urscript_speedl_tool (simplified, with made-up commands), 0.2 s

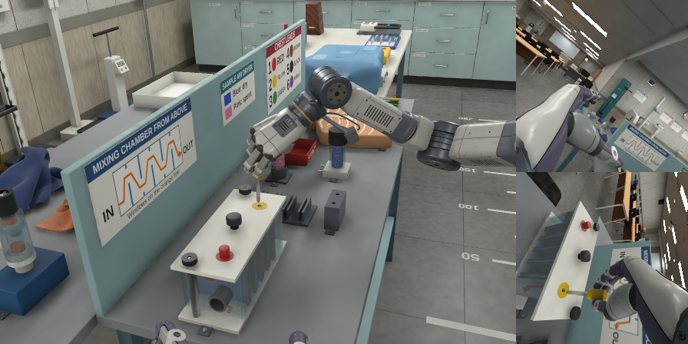R -16 451 911, -45 81 37, -65 -1 -76, 13, tips 14 31 125, 24 60 126, 6 59 125, -10 42 56, -22 42 51. L -31 307 296, -25 3 97, 92 31 23, 96, tips 15 12 123, 21 -106 124, 4 -106 125, -13 -107 122, -28 -104 102. Base. Camera 674, -2 45 89, 100 4 0

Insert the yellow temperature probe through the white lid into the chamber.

right: speedl(in_tool([0.013, 0.003, 0.021, -0.04, 0.19, 0.03]), a=5)
right: rq_move(255)
right: set_thumb([0.000, 0.000, 0.000])
right: set_index([0.000, 0.000, 0.000])
right: set_middle([0.000, 0.000, 0.000])
right: set_ring([0.000, 0.000, 0.000])
right: set_little([0.000, 0.000, 0.000])
left: speedl(in_tool([0.000, 0.000, 0.000, 0.00, 0.00, 0.00]), a=5)
left: rq_move(0)
left: set_thumb([0.000, 0.000, 0.000])
left: set_index([0.000, 0.000, 0.000])
left: set_middle([0.000, 0.000, 0.000])
left: set_ring([0.000, 0.000, 0.000])
left: set_little([0.000, 0.000, 0.000])
set_base([0.000, 0.000, 0.00])
